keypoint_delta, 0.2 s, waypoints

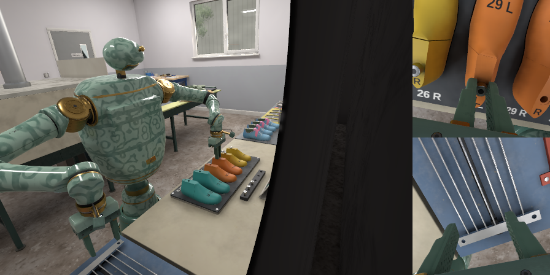R -318 484 455, 0 100 0, -65 0 -76, 60. L 33 537 1068, 1 100 0, -53 0 -85, 13. Base. Camera 625, -2 37 93, 100 6 0

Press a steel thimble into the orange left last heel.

R501500500500499500500499500 L501501500505500511491500490 B500500500
